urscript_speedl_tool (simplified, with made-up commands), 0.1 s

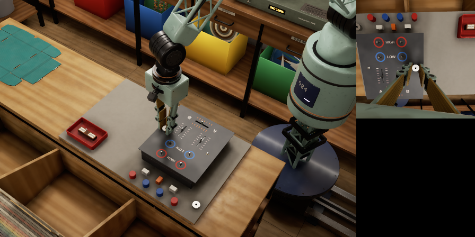R -4 1056 898, 0 100 0, -72 0 69, 24. Base. Camera 1154, 3 75 66, 100 -4 0

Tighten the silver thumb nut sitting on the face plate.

speedl(in_tool([0.000, 0.000, 0.000, 0.00, 0.00, -1.47]), a=5)
rq_move(198)
set_base([0.000, 0.000, 0.00])
